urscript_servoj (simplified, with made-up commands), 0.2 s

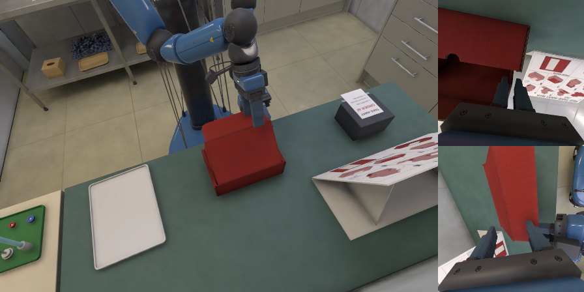R joints -37 23 99 -13 -103 -58, 538 61 1006, 37 0 -93, -93 1 -37, 62. L joints -24 -16 100 -74 -24 77, 527 109 923, 98 -1 -20, 2 100 1, 16. Torso joints 735. Base. Camera 931 -118 1514, -55 10 -83, 32 94 -10
right: servoj([-0.6383, 0.4010, 1.7207, -0.2306, -1.8046, -1.0108])
right: rq_move(86)
left: servoj([-0.4261, -0.2718, 1.7386, -1.2970, -0.4190, 1.3492])
left: rq_move(212)
set_torso([0.735])
set_base([0.000, 0.000, 0.0000])

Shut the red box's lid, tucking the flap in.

right: servoj([-0.6392, 0.3985, 1.7232, -0.2331, -1.8026, -1.0083])
left: servoj([-0.4063, -0.3512, 1.8425, -1.1014, -0.3983, 1.1532])
left: rq_move(186)
set_base([0.000, 0.000, -0.0001])
